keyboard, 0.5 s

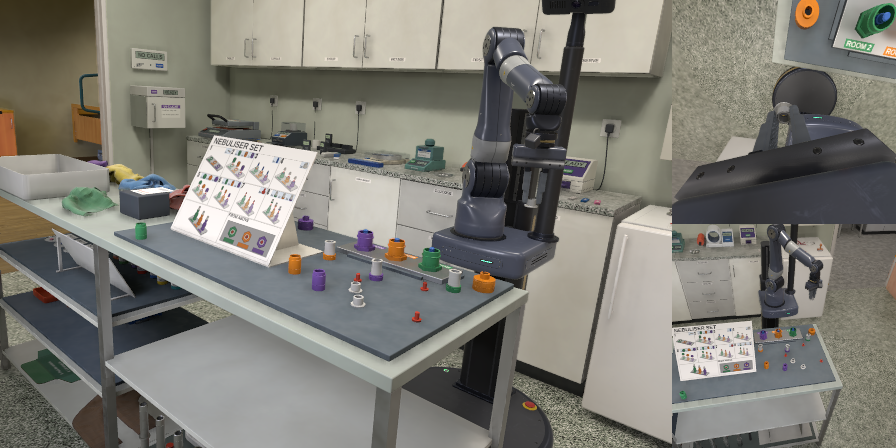R 473 212 1187, 1 100 0, -96 1 27, 19. Base. Camera 421, 1 25 97, 100 -6 0

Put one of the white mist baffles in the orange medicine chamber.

> a114 f31 w19 e12 x9
